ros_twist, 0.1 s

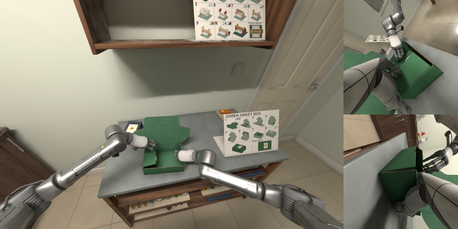R 611 -80 27, 69 6 -72, -4 100 6, 6, tips 17 39 133, 24 60 134, 6 62 134, -11 62 131. L 594 159 120, 34 5 -94, -6 100 3, 89, tips 10 2 134, 24 -104 135, 7 -104 135, -11 -104 131. Base. Camera 142 -1 716, 81 -2 -59, -3 -100 0

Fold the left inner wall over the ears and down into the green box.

right_twist: {linear: {x: 0.000, y: 0.000, z: 0.000}, angular: {x: 0.00, y: 0.00, z: 0.00}}
right_gripper: {position: 0.001}
right_thumb: {thumb_x: 0.000, thumb_y: 0.000, thumb_z: 0.000}
right_index: {index_x: 0.000, index_y: 0.000, index_z: 0.000}
right_middle: {middle_x: 0.000, middle_y: 0.000, middle_z: 0.000}
right_ring: {ring_x: 0.000, ring_y: 0.000, ring_z: 0.000}
left_twist: {linear: {x: 0.001, y: -0.015, z: -0.074}, angular: {x: 0.00, y: 0.00, z: 0.00}}
left_gripper: {position: 0.090}
left_thumb: {thumb_x: 0.000, thumb_y: 0.000, thumb_z: 0.000}
left_index: {index_x: 0.000, index_y: 0.000, index_z: 0.000}
left_middle: {middle_x: 0.000, middle_y: 0.000, middle_z: 0.000}
left_ring: {ring_x: 0.000, ring_y: 0.000, ring_z: 0.000}
cmd_vel: {linear: {x: 0.000, y: 0.000}, angular: {z: 0.00}}
